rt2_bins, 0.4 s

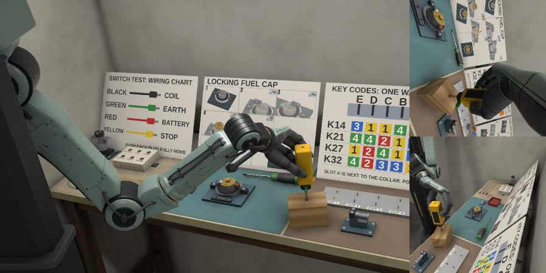R 337 -584 177, 5 -62 -78, 100 6 2, 36, tips 17 29 148, 27 83 150, 5 84 150, -16 84 146. Camera -899 -640 949, 86 21 -46, 15 -98 -16

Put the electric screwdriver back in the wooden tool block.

0 128 128 122 128 128 128 209 128 128 128 128 128 128 128 128 128 128 128 128
